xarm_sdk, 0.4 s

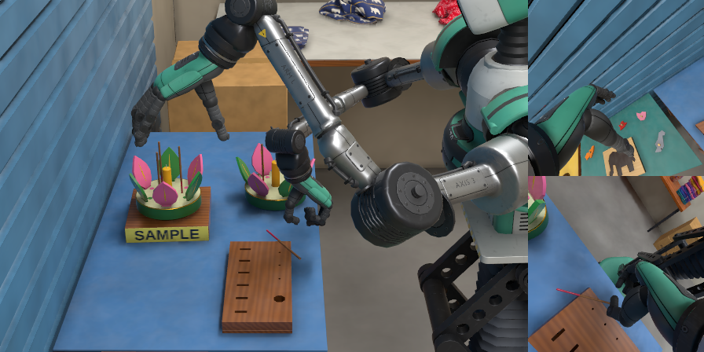R 373 -182 886, 28 10 -96, -90 -33 -29, 8, tips 18 31 107, 18 63 108, 6 44 74, -10 40 66, -21 39 59. L 556 246 1306, 1 0 -100, -100 0 -1, 96, tips 15 12 123, 21 -106 124, 4 -106 125, -13 -107 122, -28 -104 102. Base. Camera 396 1381 1831, 3 -88 -47, -100 -3 -1
right.set_servo_cartesian([372.7, -182.4, 886.4, -163.0, -0.1, -70.1])
right.set_gripper_position(67)
right.move_thumb(17.5, 30.7, 106.6)
right.move_index(17.7, 63.0, 108.1)
right.move_middle(6.4, 43.6, 73.8)
right.move_ring(-9.6, 40.0, 65.8)
right.move_little(-21.0, 38.8, 59.4)
left.set_servo_cartesian([555.5, 246.1, 1306.3, -179.6, 0.0, -90.0])
left.set_gripper_position(850)
left.move_thumb(15.1, 12.0, 123.1)
left.move_index(21.1, -105.7, 124.2)
left.move_middle(4.0, -106.2, 125.3)
left.move_ring(-12.5, -106.9, 121.5)
left.move_little(-28.1, -104.4, 102.2)
base.move(0.0, 0.0, 0.0)

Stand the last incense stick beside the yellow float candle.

right.set_servo_cartesian([371.8, -158.7, 857.8, -161.5, 0.0, -57.8])
right.set_gripper_position(64)
right.move_thumb(17.5, 30.8, 106.6)
right.move_index(17.9, 62.7, 108.0)
right.move_middle(6.3, 43.7, 74.0)
right.move_ring(-9.6, 40.0, 65.0)
right.move_little(-21.2, 38.7, 59.1)
left.set_servo_cartesian([555.7, 246.2, 1306.0, -179.6, 0.0, -90.0])
base.move(0.0, 0.1, 0.0)
